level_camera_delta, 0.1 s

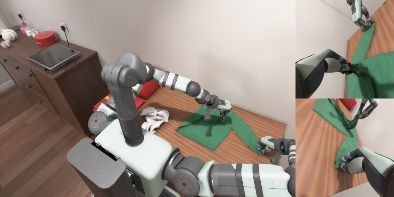R 447 850 493, -2 100 4, -27 -4 96, 0, tips 14 40 101, 19 48 106, 4 46 105, -10 40 103. L 309 763 667, 18 96 23, -98 17 4, 0, tips 12 -35 106, 19 -44 106, 3 -42 106, -10 -39 102. Base. Camera 863, -8 67 73, 99 11 0

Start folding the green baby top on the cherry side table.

R500502499500500500500t503520489i497480491m500491496r500500500 L475496499494489504500t505464482i496522490m502512494r500500500 B500500500
